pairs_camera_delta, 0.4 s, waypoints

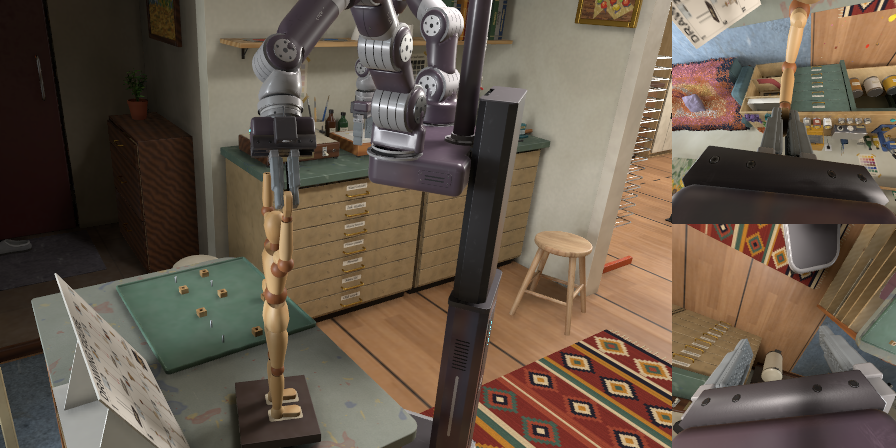R 90 -281 1821, -4 92 39, -39 34 -86, 94. L -74 -37 835, 8 98 -17, 98 -5 22, 11. Base. Camera 799, 4 -92 -39

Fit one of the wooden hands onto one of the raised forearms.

R: position x=+0 y=+0 z=+0 | L: position x=+0 y=+2 z=+1 grip=-4 | base forward=+0 left=+0 turn_left=+0.0
